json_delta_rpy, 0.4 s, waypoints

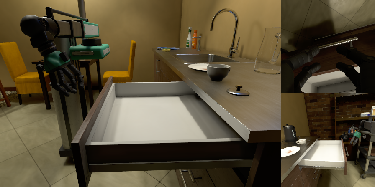R 143 -728 133, 41 0 -91, 22 97 10, 31, tips 18 -24 146, 18 24 146, -18 24 146, -18 -24 146. Camera 382 -1330 332, 3 94 -35, 100 -3 -1

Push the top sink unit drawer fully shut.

{"arm": {"position": {"x": 0.2, "y": 0.0, "z": -55.9}, "rotation": {"roll": 0.0, "pitch": -0.9, "yaw": 0.0}, "thumb": {"thumb_x": 0.0, "thumb_y": 0.2, "thumb_z": 0.0}, "index": {"index_x": 0.0, "index_y": 0.1, "index_z": -0.1}, "middle": {"middle_x": 0.0, "middle_y": 0.1, "middle_z": 0.1}, "ring": {"ring_x": 0.0, "ring_y": -0.1, "ring_z": 0.1}}}
